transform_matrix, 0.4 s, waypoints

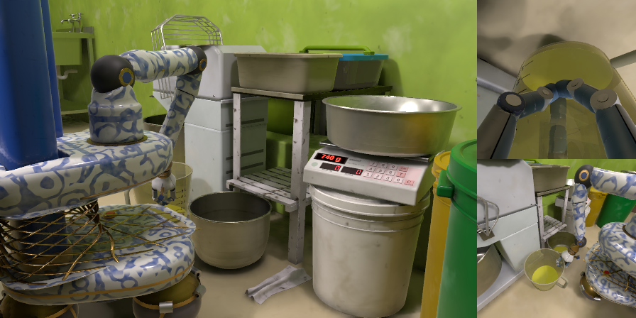R 351 252 200, 25 37 -90, -40 88 25, 0, tips 0 -4 146, 8 1 146, -8 7 146. Camera -414 -1027 769, 64 72 -26, 75 -66 1
matrix: -0.882 -0.402 0.247 0.351 -0.297 0.880 0.371 0.252 -0.366 0.254 -0.895 0.200; gripper: 0.000; thumb: 0.000 -0.004 0.146; index: 0.008 0.001 0.146; middle: -0.008 0.007 0.146

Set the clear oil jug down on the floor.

matrix: -0.877 -0.405 0.259 0.352 -0.284 0.871 0.400 0.251 -0.388 0.278 -0.879 0.150; gripper: 0.025; thumb: 0.000 0.019 0.131; index: -0.020 -0.012 0.124; middle: 0.017 -0.011 0.125
